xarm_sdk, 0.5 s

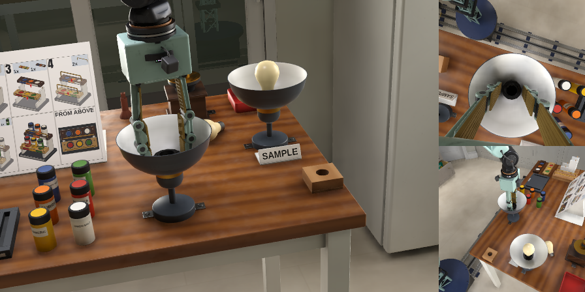R 592 -488 145, 0 0 -100, 99 15 0, 63. Camera 651 626 703, -13 -88 -45, -98 18 -7
arm.set_servo_cartesian([591.7, -488.1, 144.6, 179.8, 0.0, 98.9])
arm.set_gripper_position(306)

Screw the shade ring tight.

arm.set_servo_cartesian([591.5, -488.2, 144.6, 179.7, 0.0, 146.7])
